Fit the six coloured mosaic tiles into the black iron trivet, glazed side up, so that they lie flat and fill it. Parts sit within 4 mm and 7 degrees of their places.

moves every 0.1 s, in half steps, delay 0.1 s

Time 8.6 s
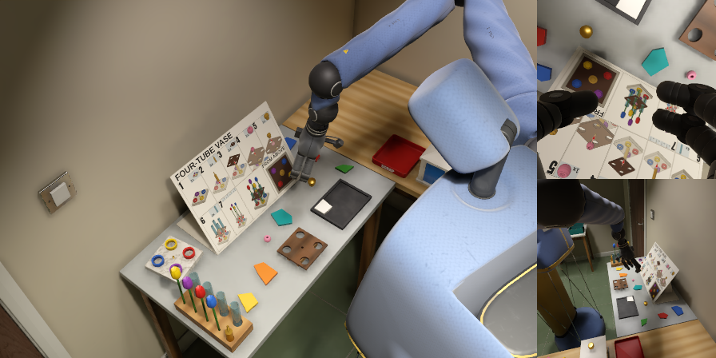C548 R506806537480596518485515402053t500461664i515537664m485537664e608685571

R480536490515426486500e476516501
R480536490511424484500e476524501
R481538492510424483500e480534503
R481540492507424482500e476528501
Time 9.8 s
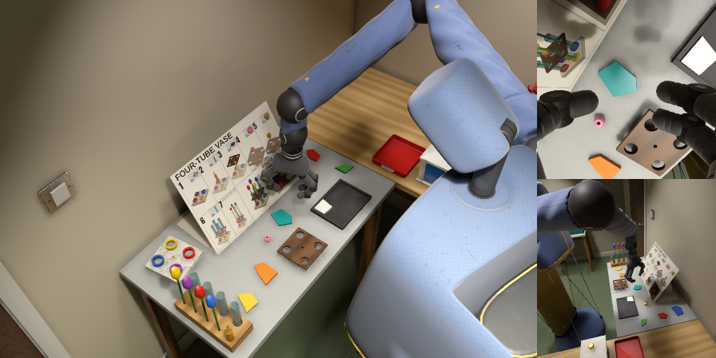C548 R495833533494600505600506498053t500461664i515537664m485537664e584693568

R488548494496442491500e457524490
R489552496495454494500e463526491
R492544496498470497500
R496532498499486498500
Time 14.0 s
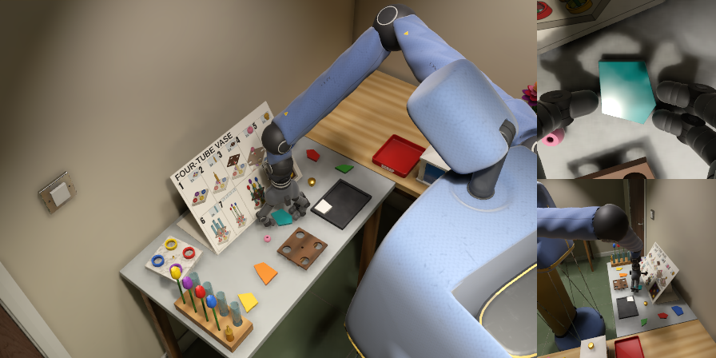C548 R491860529500600500591500541047t500465660i515534662m485534662e570710564

Ri500496498m500496498
Ri500495500m500495500
Ri500495500m500495500
Rt500502500i500495500m500495500
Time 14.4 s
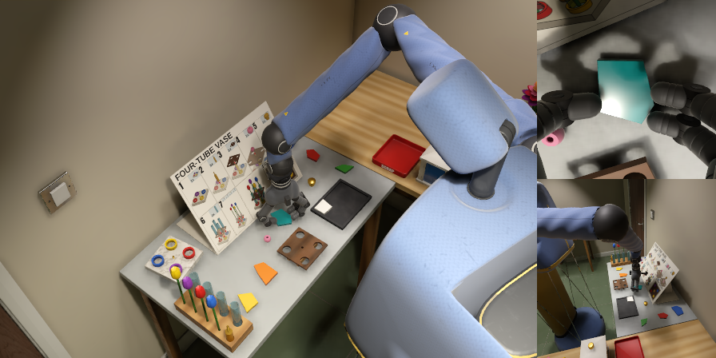C548 R491860529500600500591500541043t500464659i515530661m485530661e570709564

Rt500500501i500499499m500499499
Rt500504500i500497498m500497498
Rt500508498i500495497m500494497
Rt500509497i500494497
Rt500509496m500493497
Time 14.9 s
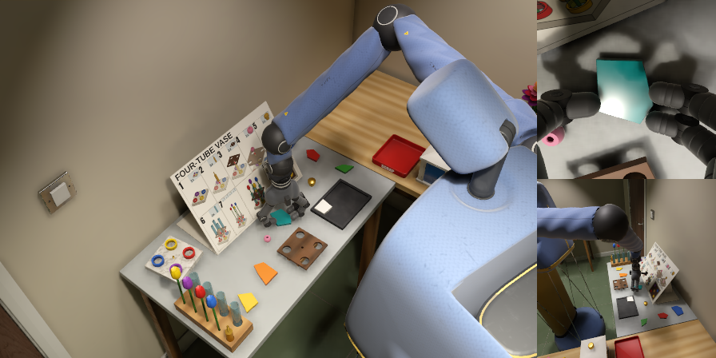C548 R491860529500600500591500541043t500464660i515529660m485530660e570709564

hold
Ri500493498
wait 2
R500496497
R500494497
R500490497
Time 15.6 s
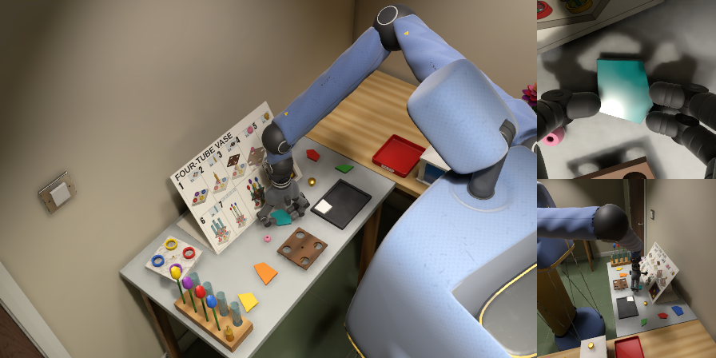C548 R491860529500600500591500541043t500465659i515529660m485530660e570709564

R499486498
R499482498
R503470498501502502500
R513454500504510505500
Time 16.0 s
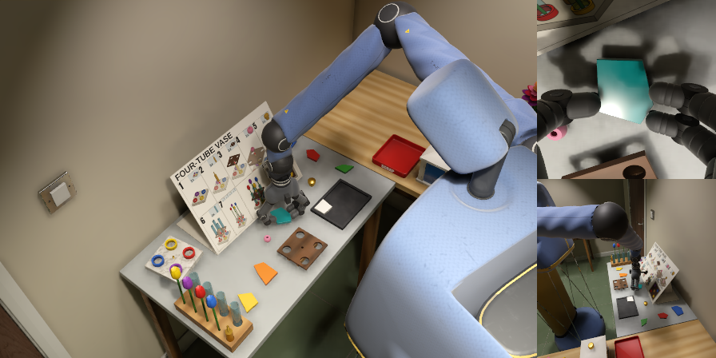C548 R491856529500600500591500541043t500465659i515529660m485530660e571707565

R525446506507526510500e550470517
R537452509512548519500e573480523
R548466511512564526500e593500527
R554478512511570532500e598518526
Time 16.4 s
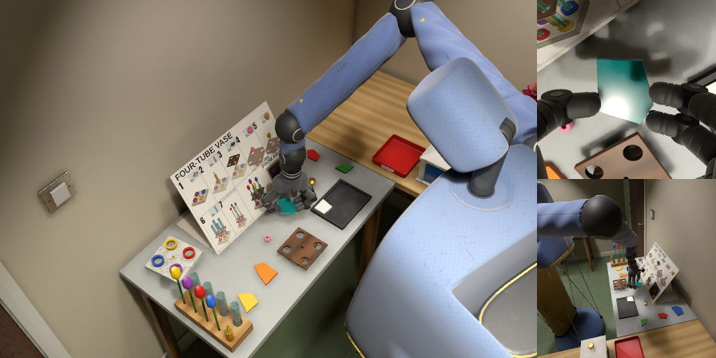C548 R498847531489599509599510511043t500465659i515529660m485530660e585702569

R552484513509572531500
R552490513506574531500
R554496515500576530500
R555498516494576525500e581532511
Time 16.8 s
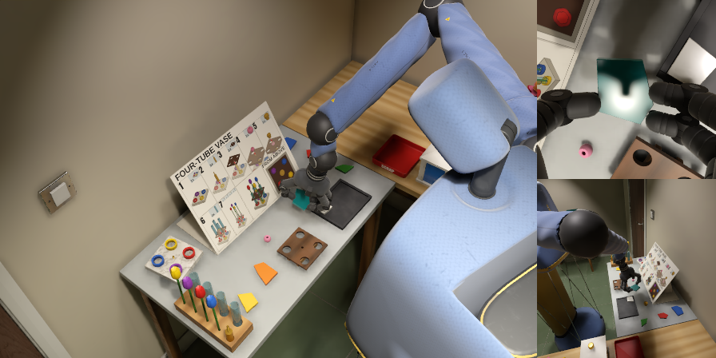C548 R509845535475594523586532460043t500465659i515529660m485530660e604708573

R556500518488576521500e573526507
R554502519484576519500e571520504
R556508518482576519500e574522502
R554502519480576517500
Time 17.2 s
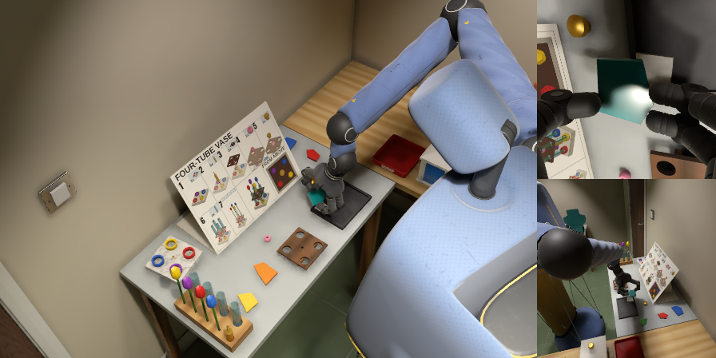C548 R521846540475593526546536419043t500465659i515529660m485530660e619713574

R553504517480576513500
R553506517476576505500m500493498
R550506520472576499500e542506499
R549508518469574496500e539500498
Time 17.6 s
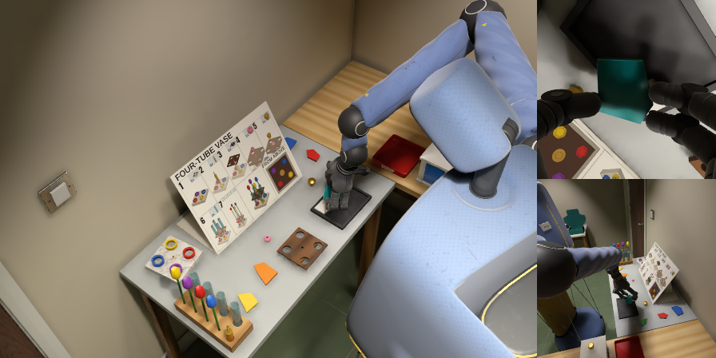C548 R532848544483596521494521402043t500465659i515529660m485530660e630716574

R549508518470572493500e538502497
R546506518470570490500e535506496
R545508516474562489500e529508495
R545510516482552489500
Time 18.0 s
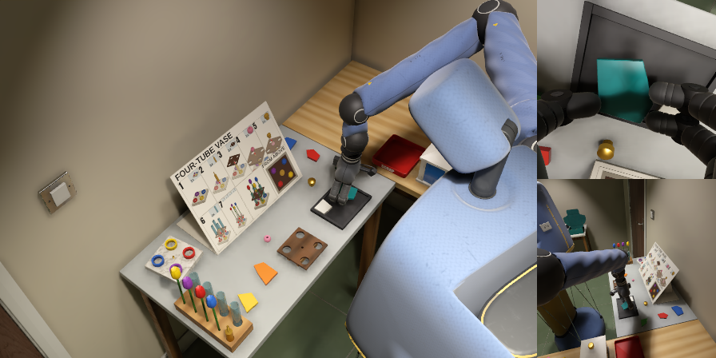C548 R543850548495600506447502415042t500465659i515530660m485530660e637716573

R538516511488536491500
R525518506494520495500
R511516502498508497500
R504508499
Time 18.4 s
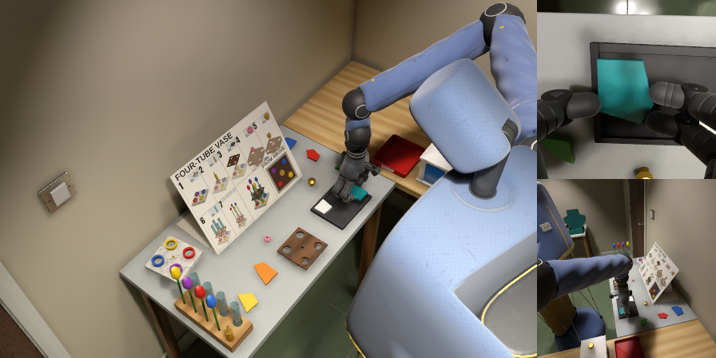C548 R549854550500600500433500426042t500465659i515529660m485530660e641719573

R500500497500500500500
hold
hold
R498498497
